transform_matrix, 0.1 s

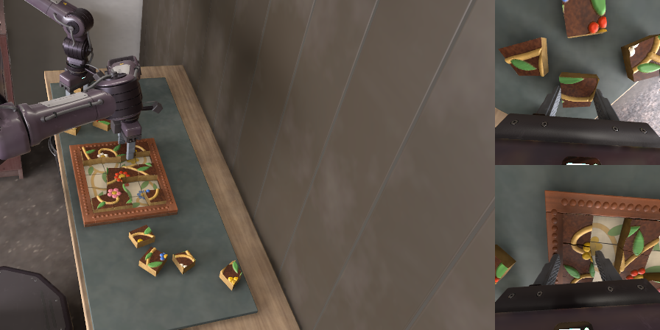R 458 104 51, -1 0 -100, 10 -100 0, 60. L 369 366 39, 0 0 -100, -86 -51 0, 55. Base. Camera 96 -1156 1245, 40 63 -67, 91 -38 18
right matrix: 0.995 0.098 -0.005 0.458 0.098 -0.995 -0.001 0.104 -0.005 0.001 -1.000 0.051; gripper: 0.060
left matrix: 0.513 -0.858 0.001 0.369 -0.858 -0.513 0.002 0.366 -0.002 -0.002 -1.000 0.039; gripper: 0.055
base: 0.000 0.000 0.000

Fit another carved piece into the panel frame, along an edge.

right matrix: 0.995 0.098 -0.005 0.459 0.098 -0.995 -0.001 0.104 -0.006 0.001 -1.000 0.053
left matrix: 0.514 -0.858 0.002 0.370 -0.858 -0.514 0.003 0.366 -0.002 -0.003 -1.000 0.041; gripper: 0.045
